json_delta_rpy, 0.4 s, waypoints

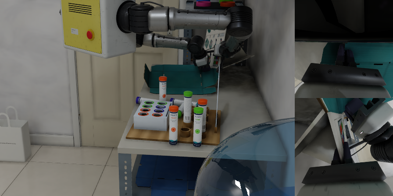R 604 -215 1039, 58 73 -37, -74 66 15, 4. L 612 -138 930, 47 -11 -88, -77 -53 -35, 4. Base. Camera -1097 -1389 1528, 67 66 -34, 70 -71 0

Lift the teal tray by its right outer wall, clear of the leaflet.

{"right": {"position": {"x": -3.9, "y": -1.1, "z": -2.9}, "rotation": {"roll": -1.1, "pitch": -0.2, "yaw": 2.0}, "grip": 0.00}, "left": {"position": {"x": 3.5, "y": 2.2, "z": 1.9}, "rotation": {"roll": 3.5, "pitch": -0.5, "yaw": -7.3}, "grip": 0.05}}
